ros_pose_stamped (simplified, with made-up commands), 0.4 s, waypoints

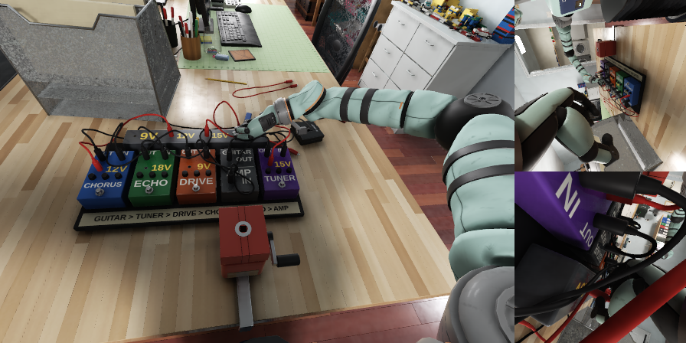R 627 -214 82, 74 41 -54, -50 87 -1, 0, tips 11 32 89, 15 50 92, 5 38 53. L 496 427 300, 73 -23 -64, 30 96 -1, 20, tips 13 -17 91, 14 -62 92, 5 -37 62. Base. Head -24 38. Camera 186 -32 484, 56 -33 -76, -40 -91 10
right_pose: {position: {x: 0.6269, y: -0.2140, z: 0.0825}, orientation: {x: -0.228, y: 0.846, z: 0.119, w: 0.466}}
right_gripper: {position: 0.0000}
right_thumb: {thumb_x: 0.0107, thumb_y: 0.0322, thumb_z: 0.0890}
right_index: {index_x: 0.0151, index_y: 0.0495, index_z: 0.0916}
right_middle: {middle_x: 0.0052, middle_y: 0.0376, middle_z: 0.0525}
left_pose: {position: {x: 0.4956, y: 0.4270, z: 0.3002}, orientation: {x: 0.134, y: 0.896, z: -0.067, w: 0.418}}
left_gripper: {position: 0.0198}
left_thumb: {thumb_x: 0.0134, thumb_y: -0.0167, thumb_z: 0.0908}
left_index: {index_x: 0.0137, index_y: -0.0616, index_z: 0.0916}
left_middle: {middle_x: 0.0052, middle_y: -0.0367, middle_z: 0.0624}
base: {forward: 0.0000, left: 0.0000, turn_left: 0.000}
head: {pan: -0.426, tilt: 0.668}

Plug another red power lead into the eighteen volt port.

right_pose: {position: {x: 0.6278, y: -0.2175, z: 0.0723}, orientation: {x: -0.229, y: 0.847, z: 0.117, w: 0.465}}
right_thumb: {thumb_x: 0.0186, thumb_y: 0.0545, thumb_z: 0.0718}
right_index: {index_x: 0.0210, index_y: 0.0251, index_z: 0.0725}
right_middle: {middle_x: 0.0051, middle_y: 0.0377, middle_z: 0.0524}
left_pose: {position: {x: 0.4976, y: 0.4262, z: 0.3000}, orientation: {x: 0.134, y: 0.897, z: -0.066, w: 0.417}}
left_gripper: {position: 0.0194}
left_thumb: {thumb_x: 0.0132, thumb_y: -0.0166, thumb_z: 0.0908}
left_middle: {middle_x: 0.0052, middle_y: -0.0367, middle_z: 0.0625}
